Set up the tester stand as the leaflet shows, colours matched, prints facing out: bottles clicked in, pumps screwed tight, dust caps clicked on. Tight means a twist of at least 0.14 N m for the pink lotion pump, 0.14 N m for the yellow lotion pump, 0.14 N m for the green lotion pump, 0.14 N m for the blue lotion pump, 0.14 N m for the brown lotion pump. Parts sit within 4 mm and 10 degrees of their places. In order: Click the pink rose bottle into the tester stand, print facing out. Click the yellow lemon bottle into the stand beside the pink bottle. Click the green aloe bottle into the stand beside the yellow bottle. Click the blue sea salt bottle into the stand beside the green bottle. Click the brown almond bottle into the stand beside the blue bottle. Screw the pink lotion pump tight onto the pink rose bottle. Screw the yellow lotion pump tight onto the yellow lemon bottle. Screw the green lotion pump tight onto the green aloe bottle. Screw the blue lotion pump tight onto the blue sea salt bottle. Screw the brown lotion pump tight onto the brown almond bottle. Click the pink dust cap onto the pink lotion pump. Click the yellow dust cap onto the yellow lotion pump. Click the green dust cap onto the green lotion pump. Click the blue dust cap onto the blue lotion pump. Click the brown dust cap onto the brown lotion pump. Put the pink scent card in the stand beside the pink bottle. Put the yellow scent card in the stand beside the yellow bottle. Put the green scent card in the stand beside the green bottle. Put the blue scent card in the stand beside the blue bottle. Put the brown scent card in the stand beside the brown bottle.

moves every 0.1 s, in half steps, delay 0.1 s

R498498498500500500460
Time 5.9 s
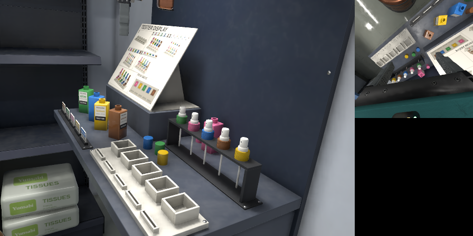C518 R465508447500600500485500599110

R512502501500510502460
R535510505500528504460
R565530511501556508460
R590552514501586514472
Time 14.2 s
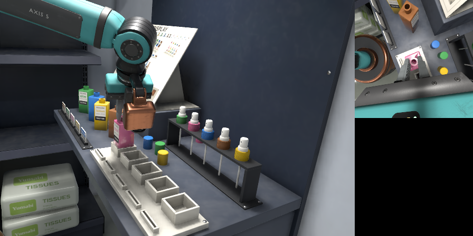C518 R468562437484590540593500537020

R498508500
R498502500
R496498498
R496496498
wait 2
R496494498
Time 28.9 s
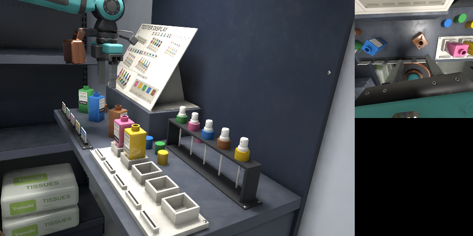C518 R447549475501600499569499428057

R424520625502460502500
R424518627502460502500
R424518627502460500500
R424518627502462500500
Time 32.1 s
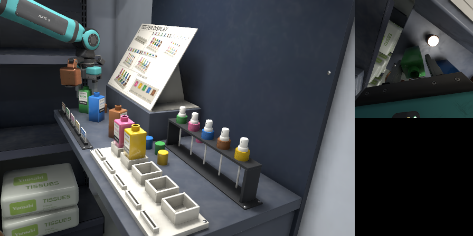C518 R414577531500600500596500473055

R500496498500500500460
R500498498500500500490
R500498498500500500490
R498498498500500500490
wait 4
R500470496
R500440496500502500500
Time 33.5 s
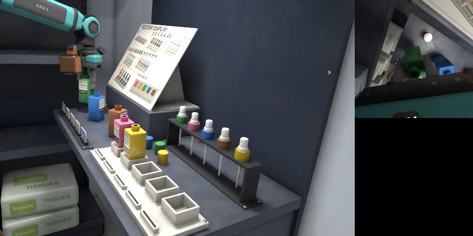C518 R415559529500600500595500470043

R544388422500514500500
R556414401500516500500
R566444384500516498500
R572468375500518498500
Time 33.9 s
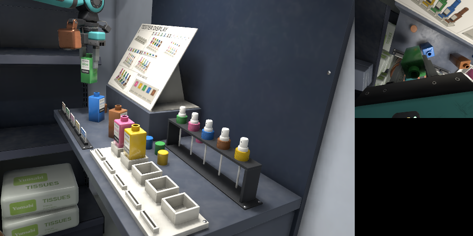C518 R422542517499600500593501462043

R573484369500518498500
R575490367498520500500
R575490367498520500500
R575490367498520498500
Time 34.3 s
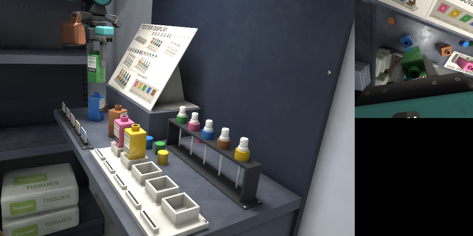C518 R437538492499600501587501451043

R575490367498520498500
R575490367498520498500
R577490367498520498500
R577490369498520498500
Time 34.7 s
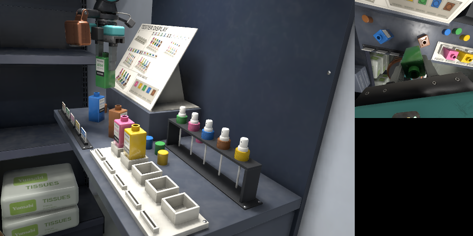C518 R448536472500600501581501442043

R575490367498520498500
R575490367498522500500
R575490367498520500500
R575490369500520500500
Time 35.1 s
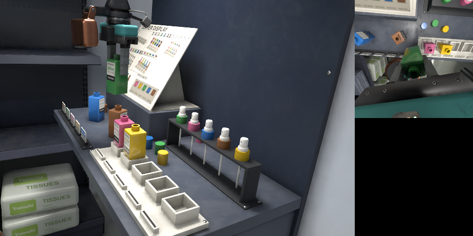C518 R464534446500600501572501431043

R575494369498518498500
R575496369498518498500
R574516373498518498500
R570542382498518500500
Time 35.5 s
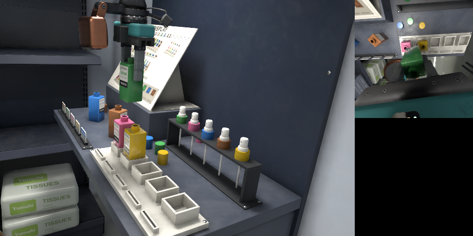C518 R477533422500600501564501423043

R558580403498516500500
R542608426498514500500
R526622452498512498500
R514618473500512498500
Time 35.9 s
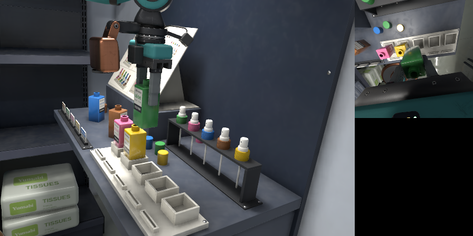C518 R487545407499600501557501418043

R505596488
R502570496500506500500
R500536500
R498514500
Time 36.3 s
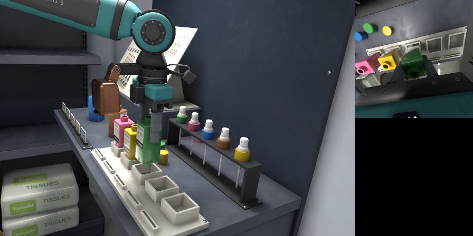C518 R489563403500600501552501415043

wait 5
R498496502
hold
hold
R498496502
hold
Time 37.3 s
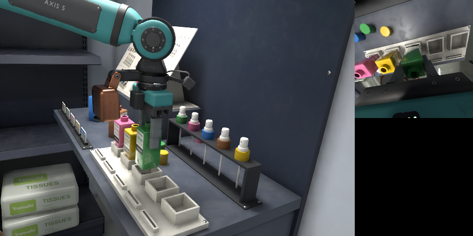C518 R489566403500600500552501414043

hold
R498502500
R498508500
R498514500
R496518500
R496522500
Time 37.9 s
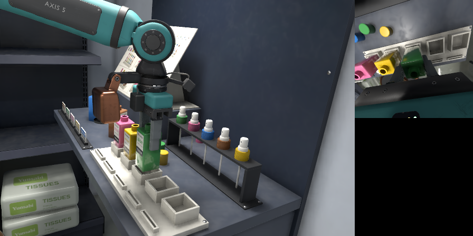C518 R489567403500600500552501414043

R496526500
R498528502
R498526500
R498522500
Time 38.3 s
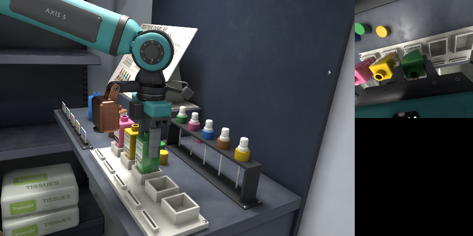C518 R489572403500600500552500414043

R498518500
R498518502
R498520502
R498514500
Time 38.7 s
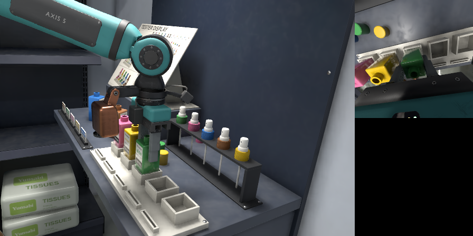C518 R489574403500600500552500414043

R498506500
R498498500
R496492500
hold
hold
hold
R498496500500500500500
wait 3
R498496500500500500514
hold
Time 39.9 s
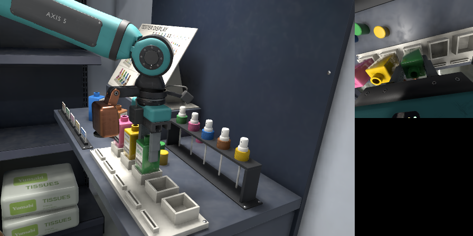C518 R489574403500600500552500414057

hold
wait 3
R498470500
R496436502
R494396504
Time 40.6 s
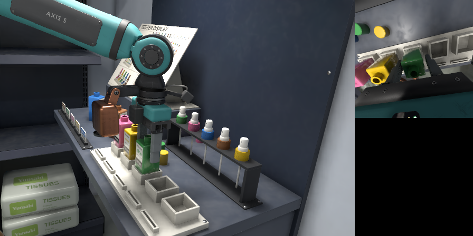C518 R489573403500600500552500414057

R489374515
R475376540
R458396572
R440436601
